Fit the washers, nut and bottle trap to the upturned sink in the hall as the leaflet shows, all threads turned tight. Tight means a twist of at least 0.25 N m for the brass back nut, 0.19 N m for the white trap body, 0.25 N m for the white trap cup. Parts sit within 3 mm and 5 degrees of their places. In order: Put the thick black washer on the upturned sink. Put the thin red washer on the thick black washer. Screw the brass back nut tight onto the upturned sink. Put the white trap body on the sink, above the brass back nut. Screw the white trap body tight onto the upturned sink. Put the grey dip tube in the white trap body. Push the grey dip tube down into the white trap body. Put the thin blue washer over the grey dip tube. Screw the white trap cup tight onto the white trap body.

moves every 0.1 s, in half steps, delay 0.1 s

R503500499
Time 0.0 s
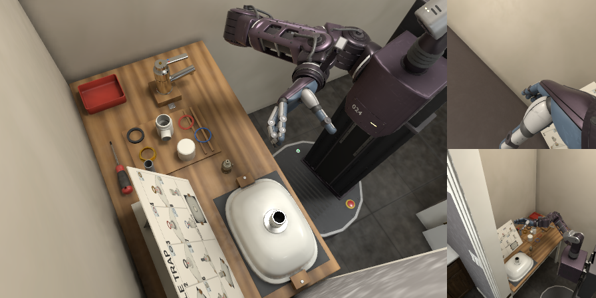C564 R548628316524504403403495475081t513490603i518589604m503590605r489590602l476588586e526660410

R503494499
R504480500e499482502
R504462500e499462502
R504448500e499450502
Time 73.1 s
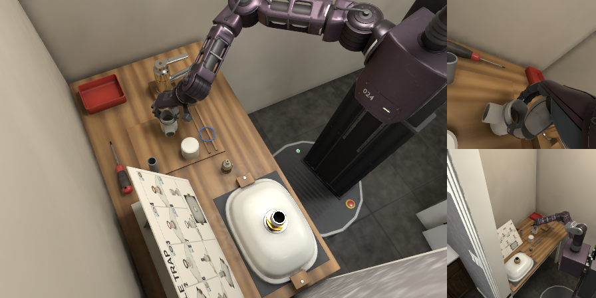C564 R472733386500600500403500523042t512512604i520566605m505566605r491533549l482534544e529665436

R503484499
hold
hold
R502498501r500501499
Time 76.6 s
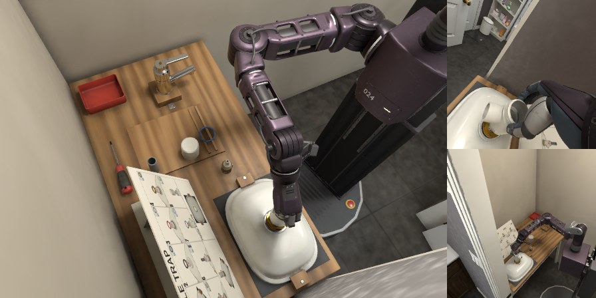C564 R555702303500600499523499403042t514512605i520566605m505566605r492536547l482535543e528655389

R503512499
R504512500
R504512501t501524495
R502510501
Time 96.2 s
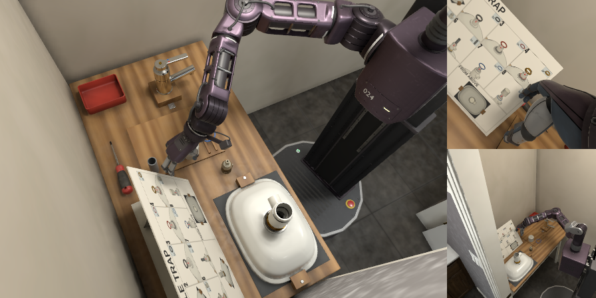C564 R486714337501600500417500445063t512501604i520577605m506577605r492534556l482533550e524651412

R403560550502516501500
R422556540501512503500
R441550528499510502500
R468540515
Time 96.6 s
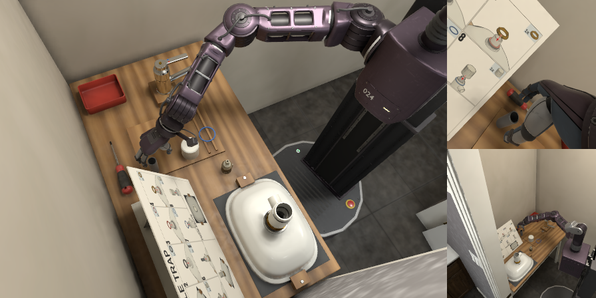C564 R467726346500600500412500453063t512501604i520577605m506577605r492534556l482533550e524659410

R487530506
R498516499
R503508499
hold
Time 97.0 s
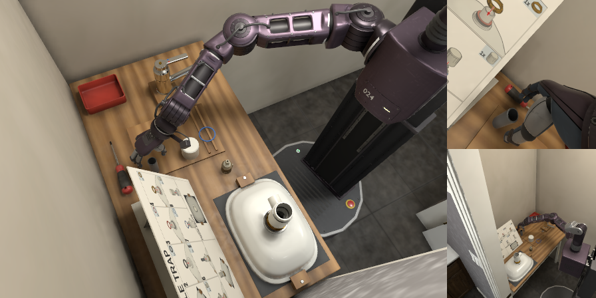C564 R464731348500600500411500455063t512501604i520577605m506577605r492534556l482533550e525664407

hold
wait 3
R503496499
hold
hold
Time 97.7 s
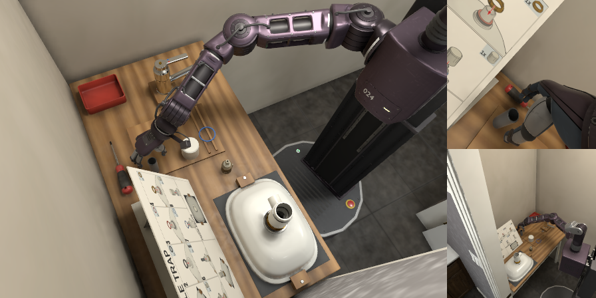C564 R464732348500600500411500455063t512501604i520577605m506577605r492534556l482533550e525664407

hold
R503510499t501506500i500496500m500495500
R503522499
R503528499t500506500i500496500m500495500
R503524499t500505500i500495500m500495500
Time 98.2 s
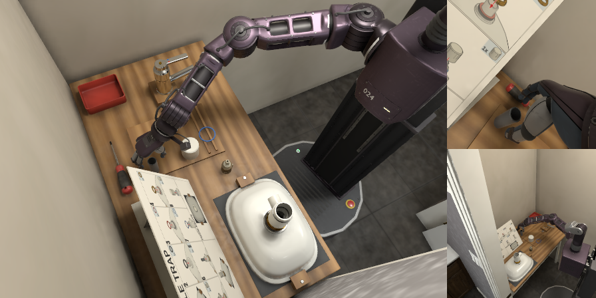C564 R464734348500600500411500455054t513506604i520574605m506572605r492534556l482533550e525665407

R502516501t500505500m500495500
R502508501t500505500i500495500m500495500
Rt500504500i500495500m500495500
Rt500504500i500495500m500495500
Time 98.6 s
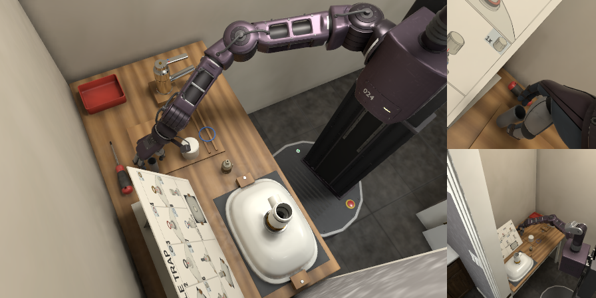C564 R463738348500600500411500455043t513512604i520568605m506566605r492534556l482533550e525668405

Rt500504500i500495500m500495500
Rt500504500i500495500m500495500
Rt500504500i500494500m500495500
Rt500504500i500494500m500495500
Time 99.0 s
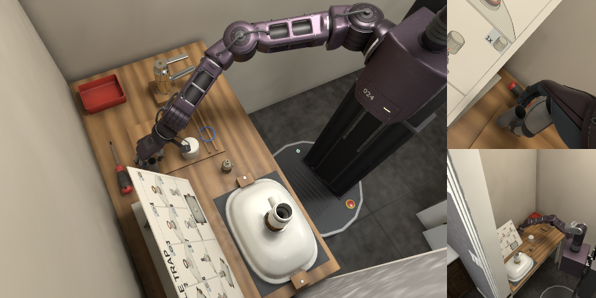C564 R464738348500600500411500455032t513516604i520561605m506560605r492534556l482533550e525668405

Rt500504500i500494500m500495500
Rt500504500i500494500m500494500
Rt500499500i500494500m500499500
Rt500501500i500498500m500498499
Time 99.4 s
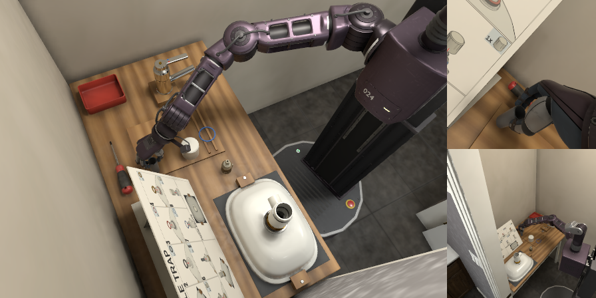C564 R464738348500600500411500455024t513519605i520555606m506555606r492534556l482533550e525668405

Rt501511498i499496499m499495498r500500499l500500499
Rt502520494i498493497m499491496r500500497l500500498
Rt501519495
Rt501518495i499491497m500490496r500500497l500500498
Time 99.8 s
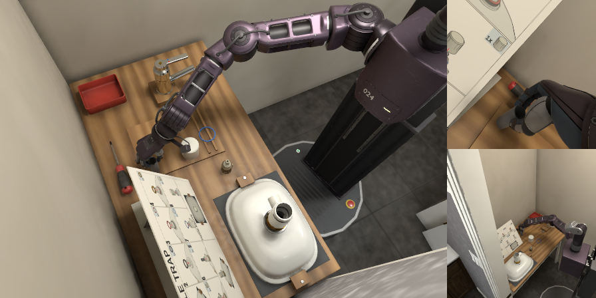C564 R463738348500600500411500455021t513521604i520554606m505554605r492534554l482533549e525668405

Rl500500498
Rr500500498
R503494499r500500498l501500498
R503488499e498488499
